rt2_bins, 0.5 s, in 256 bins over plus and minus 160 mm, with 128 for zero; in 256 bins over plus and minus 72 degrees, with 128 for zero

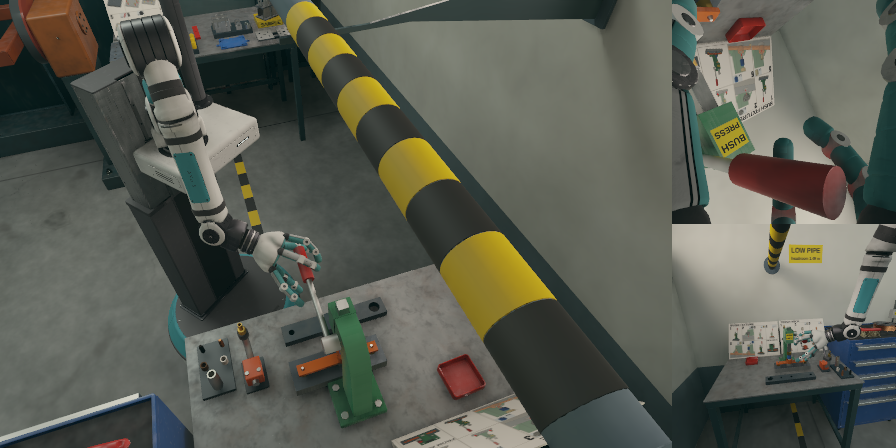R 593 -118 234, 85 32 -42, 33 29 90, 83, tips 0 -94 145, 92 -29 144, 14 20 147, -18 24 147, -91 -30 144. Base. Camera 997 -602 1065, -38 56 -73, 85 53 -3

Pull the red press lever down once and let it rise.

0 128 128 114 120 127 132 145 128 128 128 128 128 128 128 128 128 128 128 128 128 128 128 128 128 128
